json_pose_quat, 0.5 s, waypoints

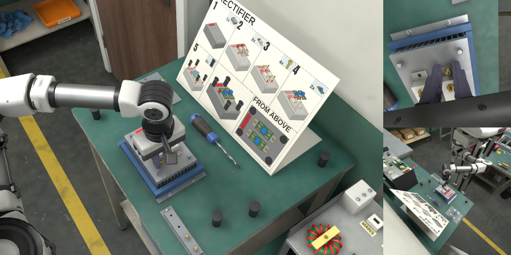R 558 223 74, -1 1 -100, -98 -20 1, 17. Base. Camera 429 -288 906, 23 55 -80, 93 -38 0
{"arm": {"position": [0.558, 0.223, 0.074], "rotation": [0.001, 0.776, -0.631, -0.005], "gripper": 0.017}, "base": [0.000, 0.000, 0.000]}

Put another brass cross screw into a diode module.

{"arm": {"position": [0.559, 0.215, 0.098]}}
